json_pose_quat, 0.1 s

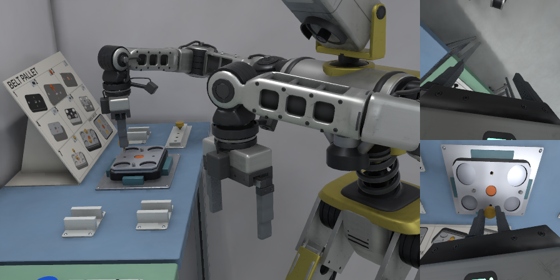R 329 -473 936, -1 0 -100, 43 90 -1, 24. L 437 129 982, 0 0 -100, 0 100 0, 110. Base. Camera 919 752 1373, -54 -78 -32, -81 59 -5
{"right": {"position": [0.329, -0.473, 0.936], "rotation": [0.002, -0.219, -0.976, 0.003], "gripper": 0.024}, "left": {"position": [0.437, 0.129, 0.982], "rotation": [0.000, 0.000, 1.000, 0.000], "gripper": 0.110}, "base": [0.000, 0.000, 0.000]}

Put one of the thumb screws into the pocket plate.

{"right": {"position": [0.330, -0.473, 0.934], "rotation": [0.002, -0.214, -0.977, 0.003], "gripper": 0.000}, "left": {"position": [0.437, 0.128, 0.982]}}
